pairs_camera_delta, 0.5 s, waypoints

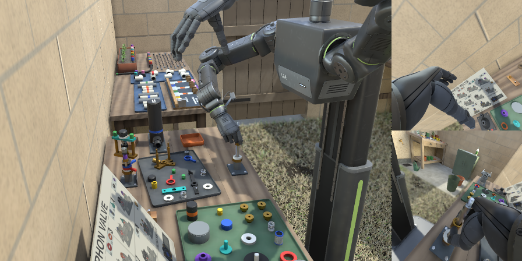R 153 44 1274, 38 79 48, 29 39 -87, 8, tips 14 24 91, 15 52 92, 5 38 53, -9 35 47, -18 35 43. L 11 -150 681, 3 91 41, 96 -14 25, 81, tips 13 10 103, 18 -89 104, 3 -90 105, -11 -90 102, -24 -88 86. Base. Camera 1522, -3 -91 -40

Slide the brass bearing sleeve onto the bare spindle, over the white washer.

R: position x=+2 y=+41 z=+17 rotation rx=+0.0 ry=-0.1 rz=+0.2 grip=-8 thumb thumb_x=+1 thumb_y=+8 thumb_z=-3 index index_x=+1 index_y=-9 index_z=-4 middle middle_x=+0 middle_y=+0 middle_z=+0 ring ring_x=+0 ring_y=+0 ring_z=+0 little little_x=+0 little_y=+0 little_z=+0 | L: position x=+1 y=+0 z=+0 rotation rx=+0.0 ry=+0.0 rz=-0.1 | base forward=+0 left=+0 turn_left=+0.0
